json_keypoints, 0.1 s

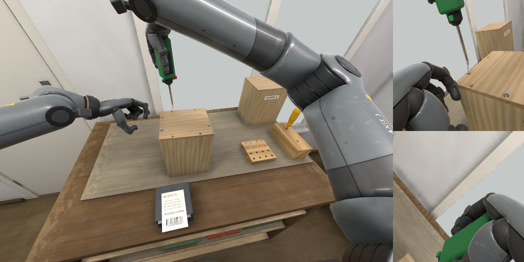R 599 32 422, 4 -4 -100, 96 29 3, 35, tips 11 20 123, 26 70 124, 6 74 124, -15 75 121. L 538 126 253, -2 -46 -89, -82 52 -25, 20, tips 17 -21 108, 26 -72 109, 6 -44 75, -13 -40 67. Base. Head -8 43. Camera 132 -12 574, 73 -10 -68, -14 -99 0
{"right": {"points": [594.4, 37.0, 541.4, 572.8, 23.9, 421.0, 625.5, 39.8, 422.3], "thumb": [10.8, 20.4, 122.7], "index": [25.6, 70.2, 124.4], "middle": [5.6, 73.9, 124.1], "ring": [-15.1, 74.9, 120.9]}, "left": {"points": [540.7, 180.8, 359.9, 521.7, 136.3, 248.3, 554.5, 115.3, 258.3], "thumb": [17.2, -21.1, 107.9], "index": [26.2, -71.7, 109.1], "middle": [5.6, -43.9, 75.3], "ring": [-13.1, -40.0, 66.6]}, "base": [0.0, 0.0, 0.000], "head": [-0.137, 0.749]}

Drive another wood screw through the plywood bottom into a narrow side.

{"right": {"points": [595.9, 36.8, 542.9, 580.8, 27.1, 422.6, 619.2, 38.7, 423.5], "thumb": [21.2, 67.6, 102.4], "index": [23.9, 44.2, 114.7], "middle": [5.6, 58.5, 119.2], "ring": [-14.1, 68.1, 119.9]}, "left": {"points": [541.1, 181.1, 359.8, 522.2, 136.5, 248.2, 555.0, 115.6, 258.2], "thumb": [17.1, -21.2, 107.9], "index": [26.1, -71.5, 109.4], "middle": [5.6, -44.0, 75.4], "ring": [-13.0, -39.9, 66.3]}}
